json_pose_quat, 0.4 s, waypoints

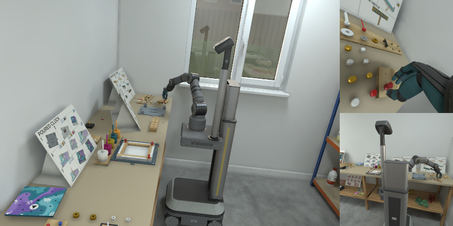R 351 -504 869, 0 0 -100, 50 -86 0, 23, tips 12 21 104, 18 57 105, 3 58 105. Base. Camera 227 1973 1625, 2 -94 -34, -99 -6 9
{"arm": {"position": [0.351, -0.504, 0.869], "rotation": [0.001, 0.965, 0.261, 0.001], "gripper": 0.023, "thumb": [0.012, 0.021, 0.104], "index": [0.018, 0.057, 0.105], "middle": [0.003, 0.058, 0.105]}, "base": [0.000, 0.000, 0.000]}

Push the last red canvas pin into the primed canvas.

{"arm": {"position": [0.354, -0.502, 0.852], "rotation": [-0.001, 0.966, 0.260, -0.002], "gripper": 0.024, "middle": [0.003, 0.057, 0.105]}, "base": [0.000, -0.001, 0.000]}
